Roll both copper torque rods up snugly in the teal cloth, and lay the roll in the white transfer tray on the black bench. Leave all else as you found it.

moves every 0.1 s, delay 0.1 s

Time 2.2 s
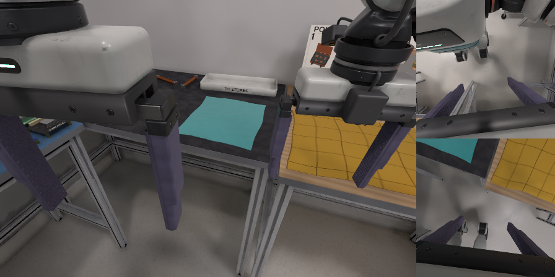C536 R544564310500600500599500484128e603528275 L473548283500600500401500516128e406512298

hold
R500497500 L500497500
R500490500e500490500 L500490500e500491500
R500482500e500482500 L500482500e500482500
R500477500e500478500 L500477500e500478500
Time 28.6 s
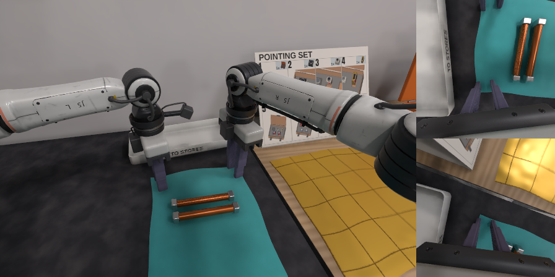C536 R518603353500600500541500409028e560535291 L468604342500600501541500409023e403537303

L499504501499500500494
R500505501499500500494
L499504501500500500494
R500505500500500500494
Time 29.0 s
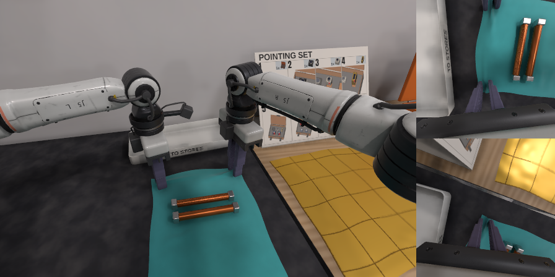C536 R518603353500600500541500409017e559535291 L468604342500600500541500409012e403537303

R500505500 L500504500500500501496
R500505500499500500496
L499504500499500500497
R500505500500500500497
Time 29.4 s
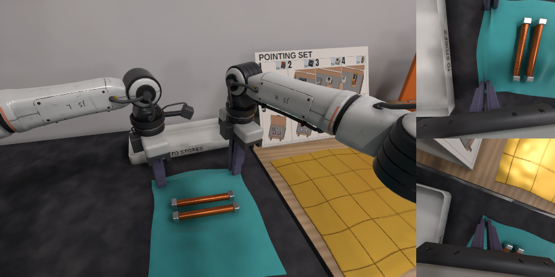C536 R518603354500600500541500409007e559535291 L468604342500600500541500409002e404537303

hold
R501505500499500500497
L499504500500500500497
hold
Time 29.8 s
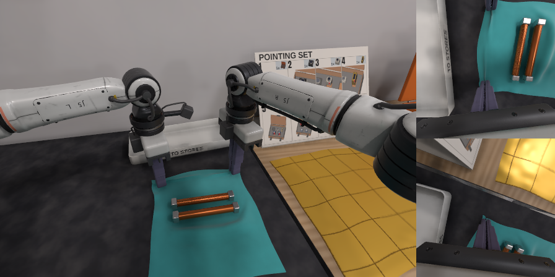C536 R518603353500600500541500409002e559535291 L468604342500600501542500409002e403537303

R501505500500500500504
L499504501499500501504
hold
L499504500500500500500
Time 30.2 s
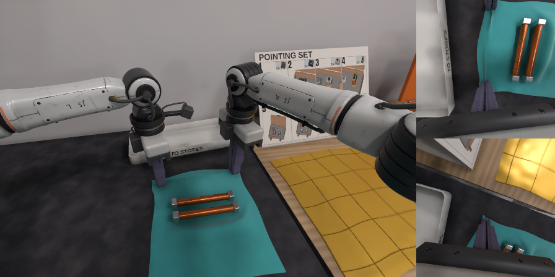C536 R518603354500600500541501409002e560535291 L468604342500600500542500409002e404537303

hold
hold
hold
hold
R502495495 L500493496e499492499
